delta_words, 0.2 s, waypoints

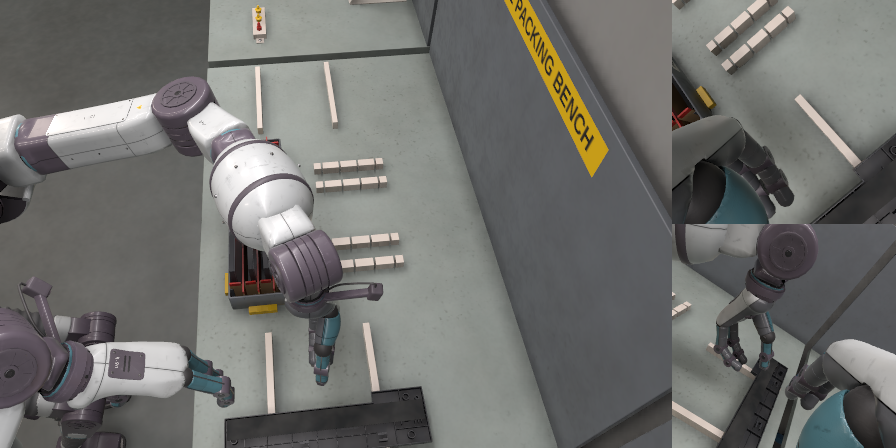R -226 747 235, 0 100 0, 99 0 11, 119, tips 21 -14 152, 30 130 154, 6 130 155. L -19 890 329, -1 78 -63, -1 -63 -78, 37, tips 21 -29 153, 30 -87 155, 5 -87 155. Base. Camera 1048, 0 82 57, 100 0 0

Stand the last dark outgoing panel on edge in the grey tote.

R right 1 tipaway 0t500500500 L right 10 down 33 near 28 tipnear 3 ccw 6 open 1t500500500i500500500m500500500 B500500500
